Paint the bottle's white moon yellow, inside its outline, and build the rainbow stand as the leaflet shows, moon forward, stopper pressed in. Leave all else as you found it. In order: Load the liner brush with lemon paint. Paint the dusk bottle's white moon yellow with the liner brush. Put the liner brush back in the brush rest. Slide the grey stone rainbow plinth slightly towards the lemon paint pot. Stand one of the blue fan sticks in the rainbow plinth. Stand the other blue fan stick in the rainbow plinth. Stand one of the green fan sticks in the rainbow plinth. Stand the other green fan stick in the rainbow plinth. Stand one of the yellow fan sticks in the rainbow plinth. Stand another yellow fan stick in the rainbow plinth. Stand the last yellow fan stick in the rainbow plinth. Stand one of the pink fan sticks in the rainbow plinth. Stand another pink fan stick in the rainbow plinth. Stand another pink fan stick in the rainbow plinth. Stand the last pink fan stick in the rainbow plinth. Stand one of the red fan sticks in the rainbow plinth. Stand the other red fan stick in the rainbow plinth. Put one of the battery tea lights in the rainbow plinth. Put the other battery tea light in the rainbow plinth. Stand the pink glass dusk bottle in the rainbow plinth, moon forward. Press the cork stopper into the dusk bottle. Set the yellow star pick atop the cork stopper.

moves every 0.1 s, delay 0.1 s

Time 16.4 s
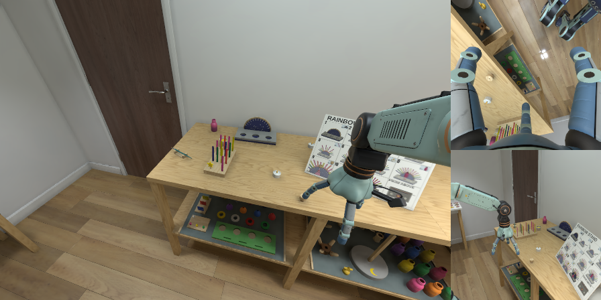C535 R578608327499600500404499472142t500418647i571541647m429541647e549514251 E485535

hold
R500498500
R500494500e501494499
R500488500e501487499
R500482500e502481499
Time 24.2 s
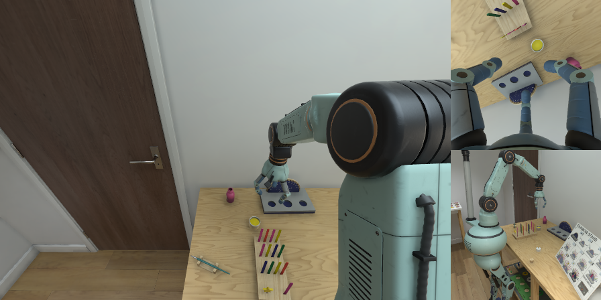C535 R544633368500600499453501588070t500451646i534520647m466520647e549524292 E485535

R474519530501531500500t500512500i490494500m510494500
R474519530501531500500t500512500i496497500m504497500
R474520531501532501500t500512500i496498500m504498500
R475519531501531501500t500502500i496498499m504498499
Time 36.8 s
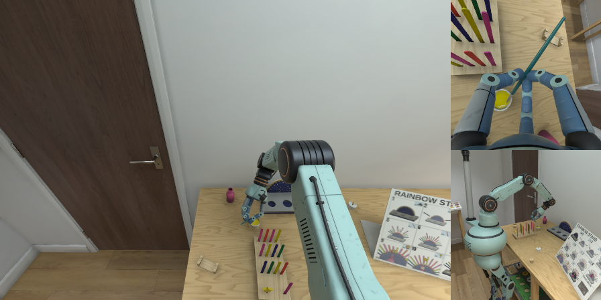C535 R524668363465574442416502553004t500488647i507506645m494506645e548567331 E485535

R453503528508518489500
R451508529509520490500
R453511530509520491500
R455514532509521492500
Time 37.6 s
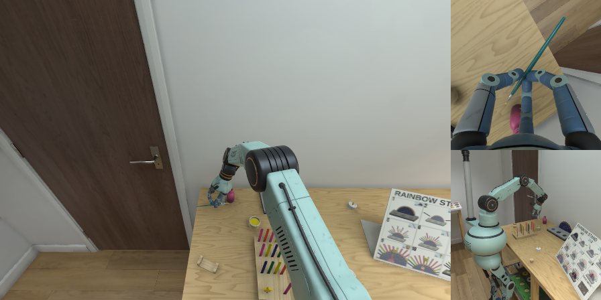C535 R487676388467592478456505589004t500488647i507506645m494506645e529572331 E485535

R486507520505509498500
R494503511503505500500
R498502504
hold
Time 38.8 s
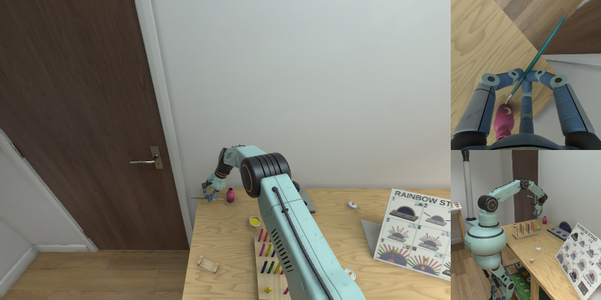C535 R482678398460591487470500595004t500488647i507506645m494506645e528578333 E485535

R511490504495500515500
R509492504496500513500
R505495502498500508500
R502498501
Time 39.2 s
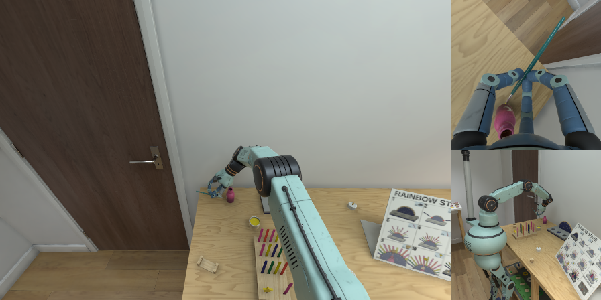C535 R486673399441579481470500595004t500488647i507506645m494506645e536582336 E485535

hold
hold
hold
hold
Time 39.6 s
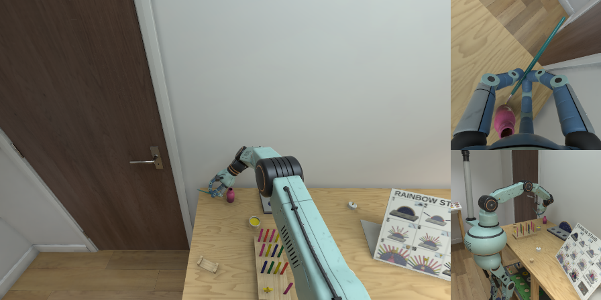C535 R486672400439577481470499595004t500488647i507506645m494506645e537583336 E485535

hold
R498507504499500500500
R497513507
R500512507
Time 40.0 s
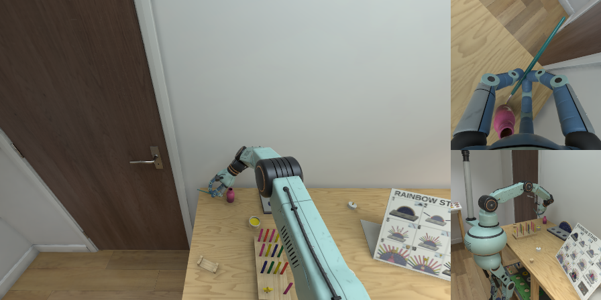C535 R486673400439577481470500595004t500488647i507506645m494506645e537585337 E485535

R504506506
R506502504
R505500502
R504498501
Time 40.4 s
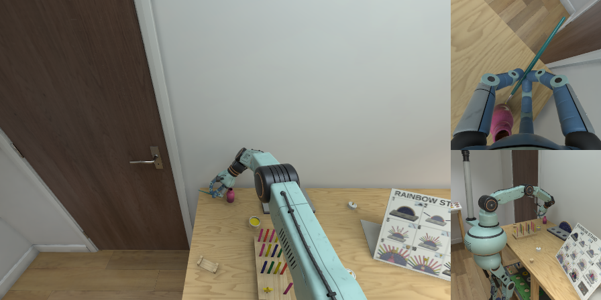C535 R487677403439577480470500595004t500488647i507506645m494506645e538591338 E485535

R503497501
R501498502
R499498503
hold
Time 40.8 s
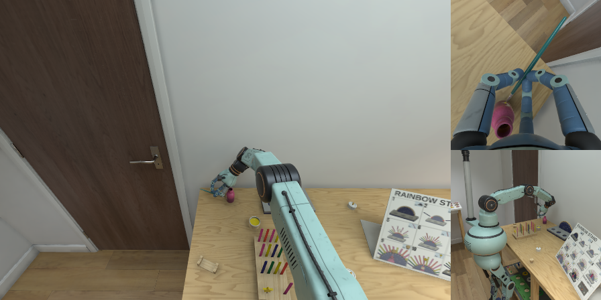C535 R488676404439577480470500595004t500488647i507506645m494506645e538591338 E485535

R499499502
R500498501
R500498501
R500497501
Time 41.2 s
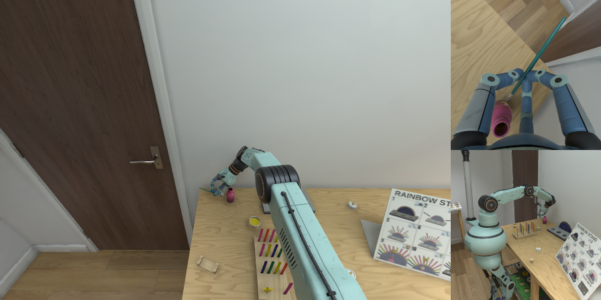C535 R488676404439577480470500595004t500488647i507506645m494506645e538592338 E485535

R499498501
R500497501
R500498500
R500497499
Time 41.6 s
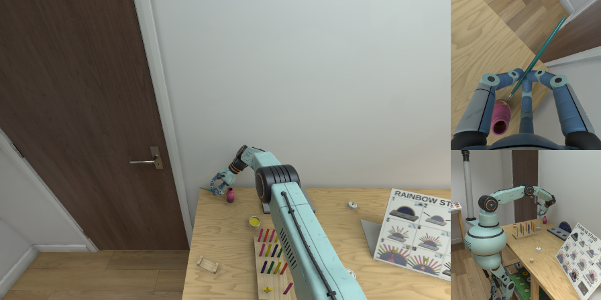C535 R488674405439577480470500595004t500488647i507506645m494506645e538592338 E485535

R500497499
R500497499
R500498499
R499499499
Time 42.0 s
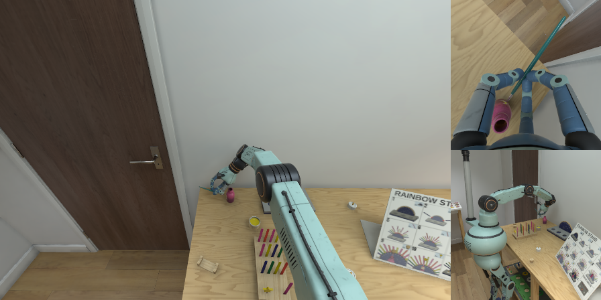C535 R488673404439577480470500595004t500488647i507506645m494506645e538590338 E485535

R498501499
R496502499
R494503498
R491502496501500498500
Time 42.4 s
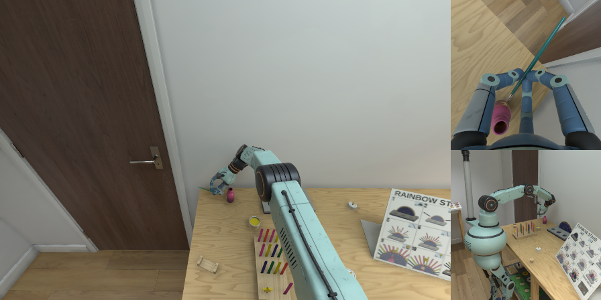C535 R487673404439577480470500595004t500488647i507506645m494506645e538590338 E485535

R489503494502500496500
R490505493503500492500
R492508492504500487500
R493509491504500485500
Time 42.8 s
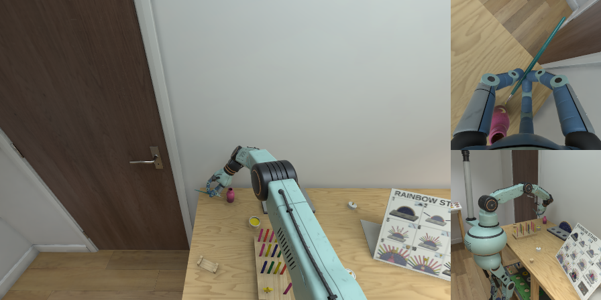C535 R483675402444581482470500595004t500488647i507506645m494506645e534586336 E485535

R493509491504500485500
R494509492504500487500
R496507493504500489500
R498504496
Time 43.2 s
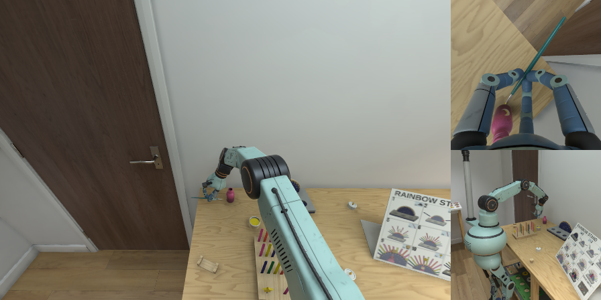C535 R481680398462592488470500595004t500488647i507506645m494506645e527580333 E485535

R499501499501500497500
R500500500
hold
hold
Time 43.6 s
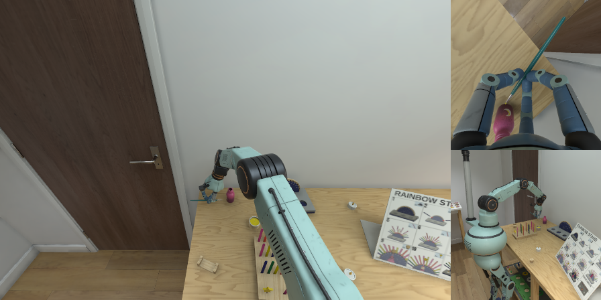C535 R480681397468594490470500595004t500488647i507506645m494506645e524578331 E485535

hold
hold
R504495502498500506500
R509490504496500513500
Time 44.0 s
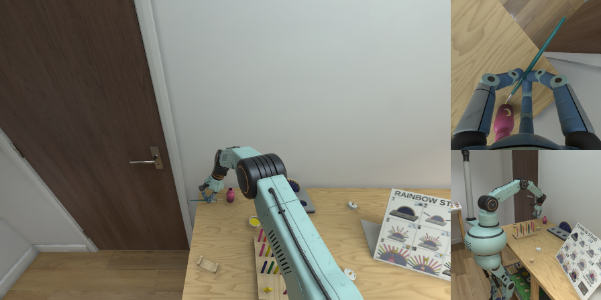C535 R480681397468594490470500595004t500488647i507506645m494506645e524578332 E485535

R512487505495500516500
R512486505494500517500
R510487504495500516500
R508490504496500514500
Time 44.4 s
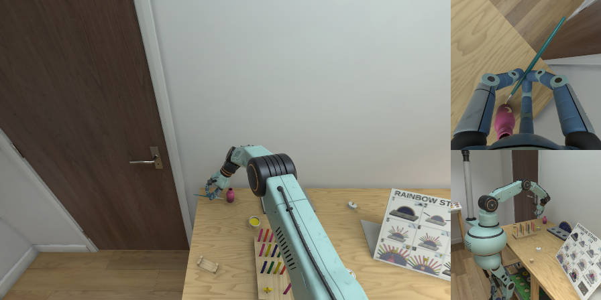C535 R484675399449585484470500595004t500488647i507506645m494506645e532580334 E485535

R505494502
R502498501499499503500
R500500500
hold
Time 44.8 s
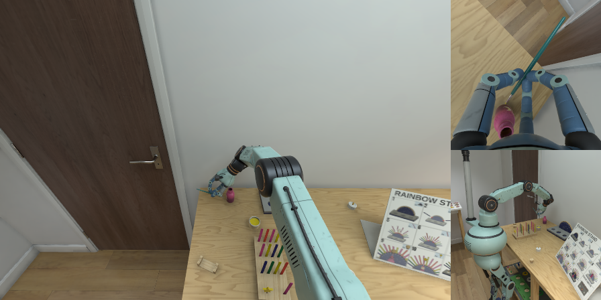C535 R486672400439577480469500595004t500488647i507506645m494506645e537583336 E485535

hold
hold
hold
R498506507
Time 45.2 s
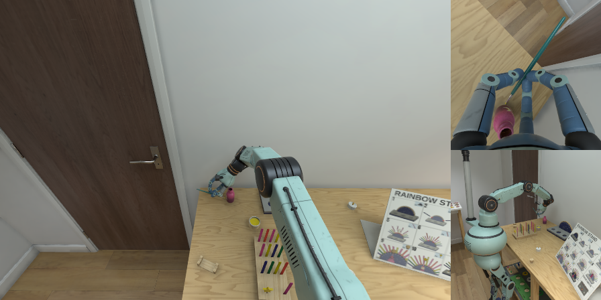C535 R486672400439576480469500595004t500488647i507506645m494506645e537584336 E485535

R497511513
R500511513
R504506510500501500500
R506502506
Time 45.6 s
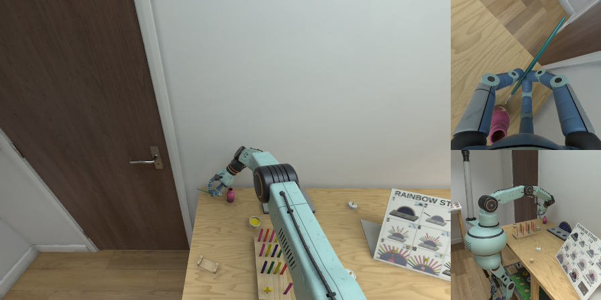C535 R485675403439576480469500595004t500488647i507506645m494506645e537592338 E485535

R505500503
R503498501
R503498501
R502499500
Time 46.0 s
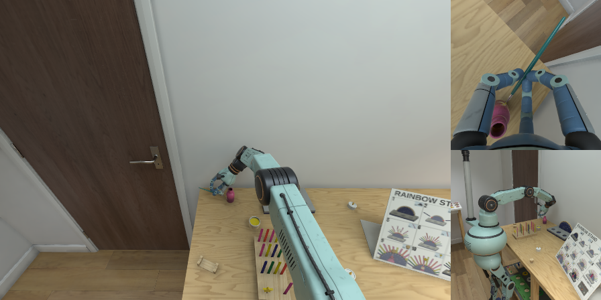C535 R487676405439576480470500595004t500488647i507506645m494506645e538594338 E485535

R500502499
R500502498
R500502498
R500502498
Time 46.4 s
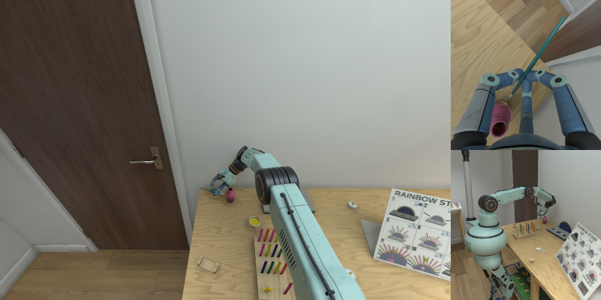C535 R488676405439576480470500595004t500488647i507506645m494506645e538594338 E485535

R500502498
R501502498
R501501497
R501501497
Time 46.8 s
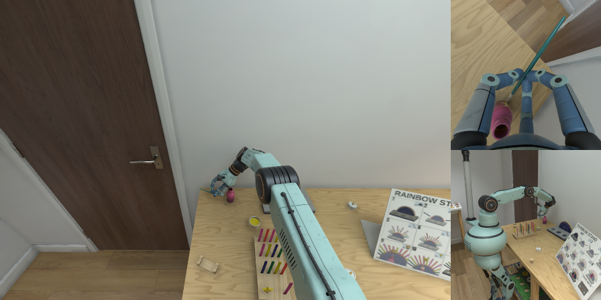C535 R488677404439576480470500595004t500488647i507506645m494506645e538593338 E485535

R501501497
R502501498
R502499498
R502499498
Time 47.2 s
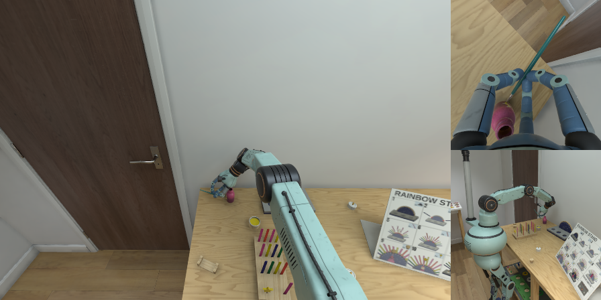C535 R488677403439576480470500595004t500488647i507506645m494506645e539591338 E485535

R501499498
R501499498
R502499498
hold
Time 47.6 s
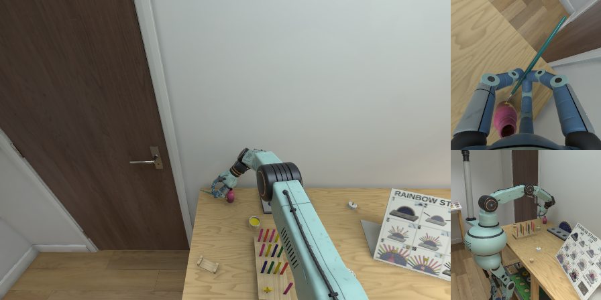C535 R489677402439576480470500595004t500488647i507506645m494506645e539589338 E485535

hold
R499500502
R497500503
hold
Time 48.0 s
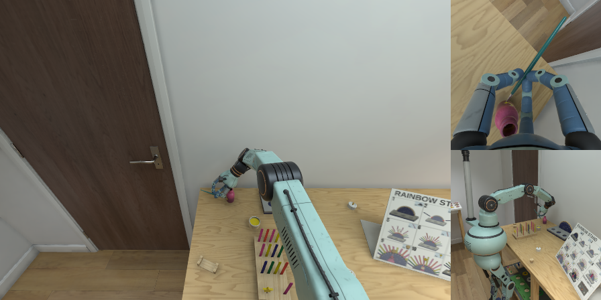C535 R489677402439576480470500595004t500488647i507506645m494506645e539589338 E485535

R498500502
R499499502
R499499502
R499498502
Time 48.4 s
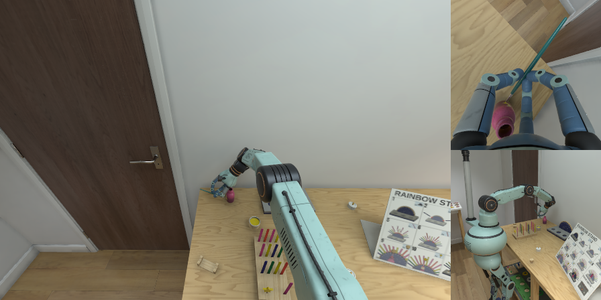C535 R488677403439576480470500595004t500488647i507506645m494506645e539591338 E485535

R499498502
R499498502
R499498502
R500498501
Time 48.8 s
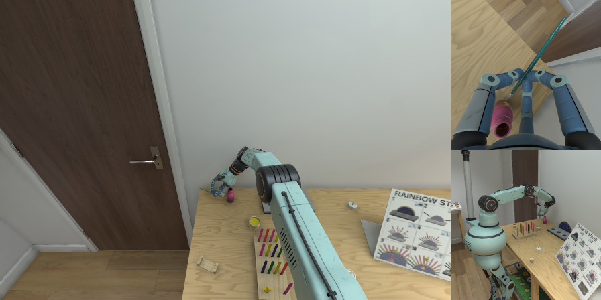C535 R488676404439576480470500595004t500488647i507506645m494506645e538592338 E485535

R500498501
R500497501
R500497500
R500497500
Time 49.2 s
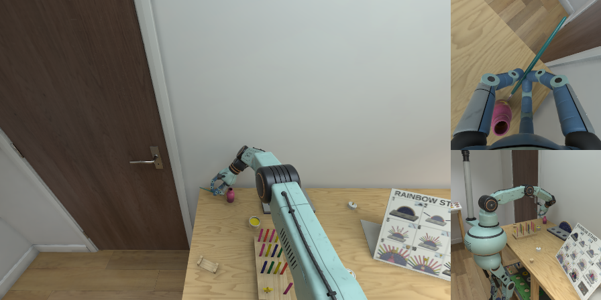C535 R488675404439576480470500595004t500488647i507506645m494506645e538592338 E485535

R500497499
R500497499
R500497499
R500498499
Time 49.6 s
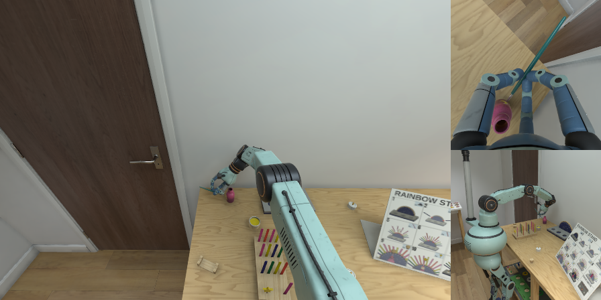C535 R488673404439576480470500595004t500488647i507506645m494506645e538590338 E485535

R500498499
hold
R498501499
R496502499
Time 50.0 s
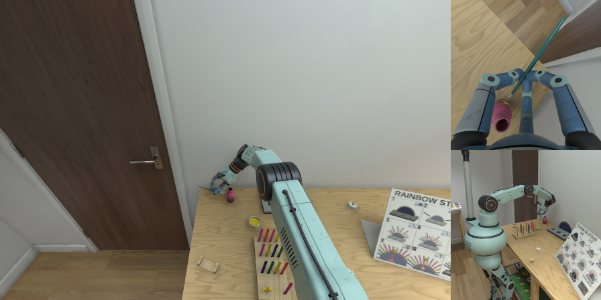C535 R488673404439576480470500595004t500488647i507506645m494506645e538589338 E485535

R495502498
R496502499
hold
R500500500
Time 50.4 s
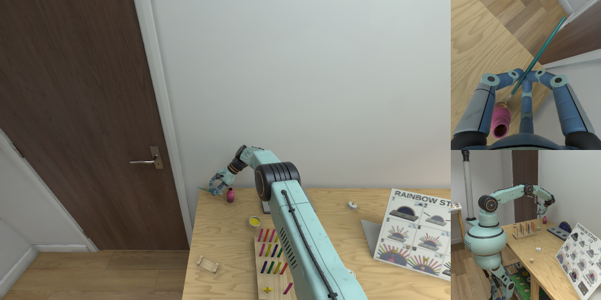C535 R486673403439576480470500595004t500488647i507506645m494506645e537589337 E485535

hold
hold
hold
R497499496500501500500
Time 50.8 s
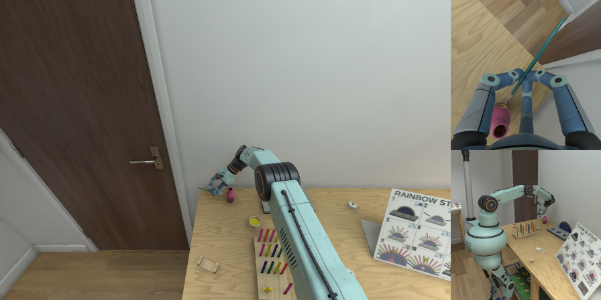C535 R486673403439576480470500595004t500488647i507506645m494506645e537589337 E485535

R496498490500503500500
R504495482501506499500
R516493475501511499500
R530489469501516500500
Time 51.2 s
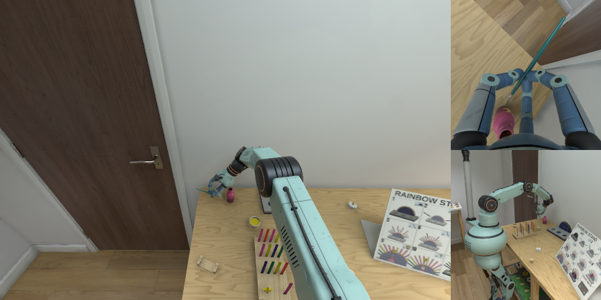C535 R486673399438577484474500597004t500488647i507506645m494506645e537580335 E485535

R539487467500519501500
R545488468500521502500
R549490471500522503500
R547496475499520504500
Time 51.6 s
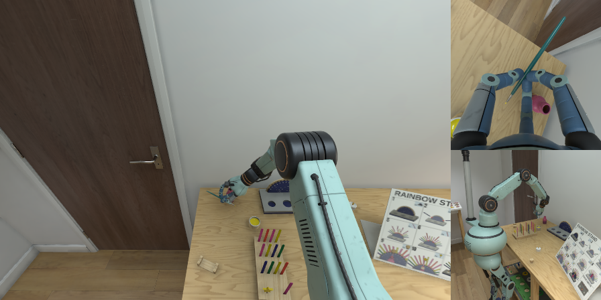C535 R499668388435576500498498600004t500488647i507506645m494506645e546556325 E485535

R543501478499518505500
R532503484499513504500
R521503489499508502500
R510503495500504501500
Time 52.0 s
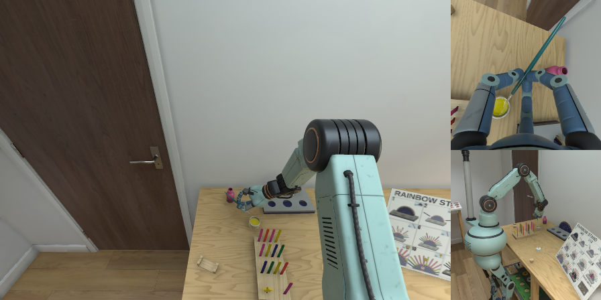C535 R520667378433571521529500596004t500488647i507506645m494506645e556548320 E485535

R504501499
hold
R499500500
hold
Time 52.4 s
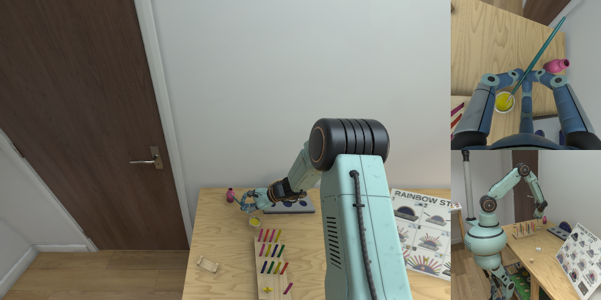C535 R523667377433571523532500595004t500488647i507506645m494506645e558547319 E485535

hold
hold
hold
hold
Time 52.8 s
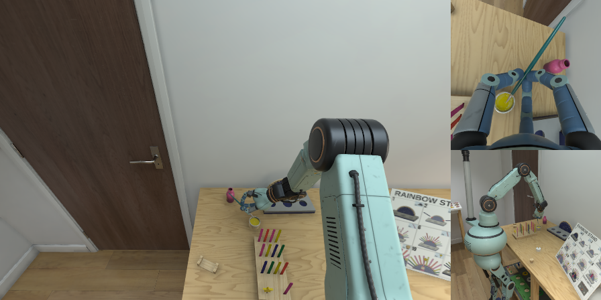C535 R522667377433571523532500595004t500488647i507506645m494506645e558547319 E485535

R502507500
R503514500
R504518500
R504518500
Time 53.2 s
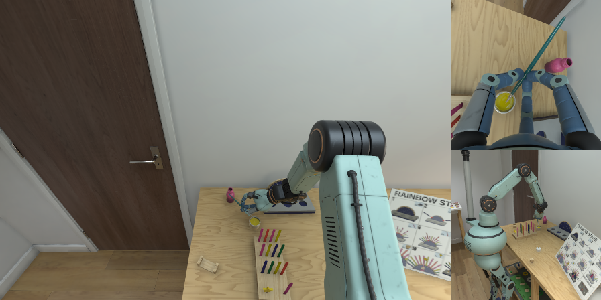C535 R523669377433571523532500595004t500488647i507506645m494506645e559549321 E485535

R504516500
R503514500
R502509500
hold
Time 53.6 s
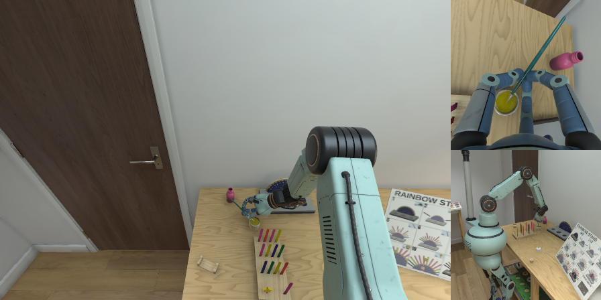C535 R524677377433571523532500595004t500488647i507506645m494506645e560555324 E485535

hold
hold
hold
hold
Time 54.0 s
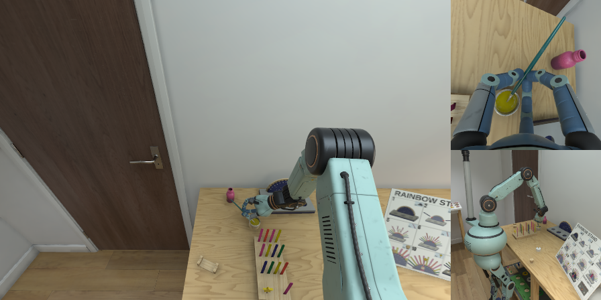C535 R525678377433571523532500595004t500488647i507506645m494506645e560555325 E485535

R498490500
R494481501
R489478504500498499500
R483479508499495498500
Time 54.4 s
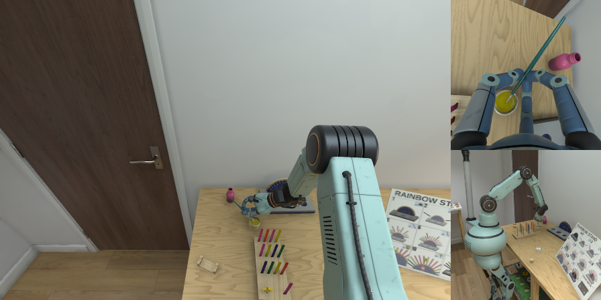C535 R524674377433571523532500595004t500488647i507506645m494506645e559552323 E485535

R471483515499488497500
R459488521500482496500
R450493526500478495500
R447497528500477496500
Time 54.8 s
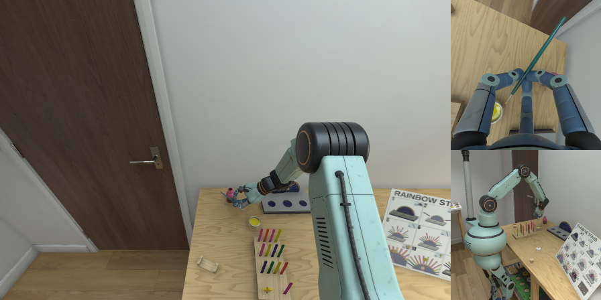C535 R511667383434574511516499599004t500488647i507506645m494506645e551551322 E485535

R448502528500477498500
R453506527499478499500
R464509523500483500500
R477510518500489501500
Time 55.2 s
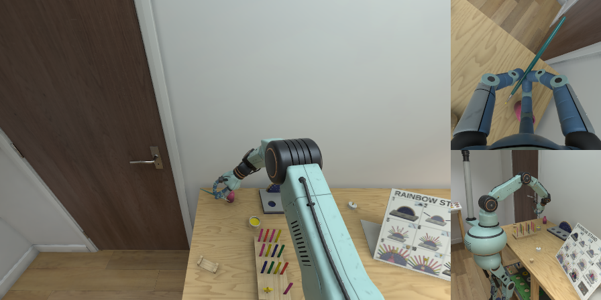C535 R489667394437577488481501598004t500488647i507506645m494506645e539568331 E485535

R494509512500494501500
R506509508501497501500
R508506505
hold
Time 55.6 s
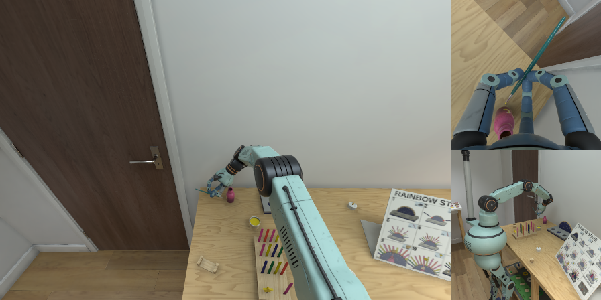C535 R485671399439577480469501595004t500488647i507506645m494506645e537582336 E485535

hold
hold
hold
hold
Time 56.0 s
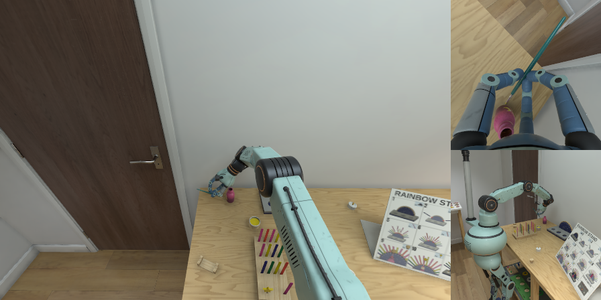C535 R486672400439577481470500595004t500488647i507506645m494506645e537583336 E485535

R500508503
R500515506
R502514507
R505508506
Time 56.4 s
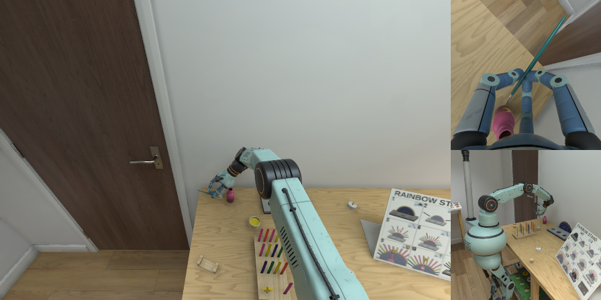C535 R486675401439577480470500595004t500488647i507506645m494506645e537587337 E485535

R506503503
R505501501
R503498502
R502497502
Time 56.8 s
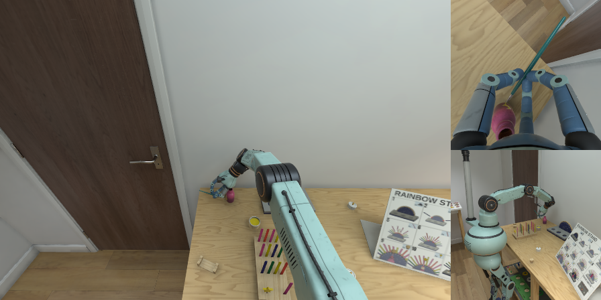C535 R488677402439576481470500595004t500488647i507506645m494506645e538590338 E485535

R501498502
R500499502
R499499502
R498499503
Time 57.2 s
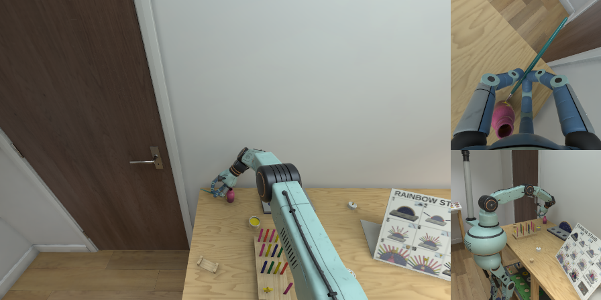C535 R488677403439576481470500595004t500488647i507506644m494506645e539591338 E485535

R499499503
R499499502
R500498501
R500498501
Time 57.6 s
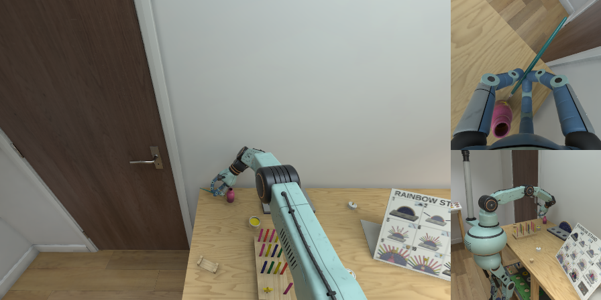C535 R488676404439576481470500595004t500488647i507506644m494506645e538592338 E485535

R500497502
R499497501
R500497500
R500497500
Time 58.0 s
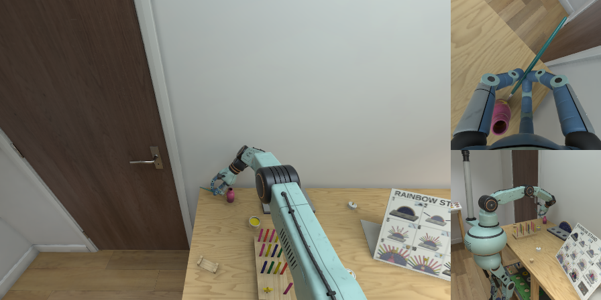C535 R488675405439577481470500595004t500488647i507506644m494506645e538592338 E485535

R500497500
R500497499
R500497498
R500497499
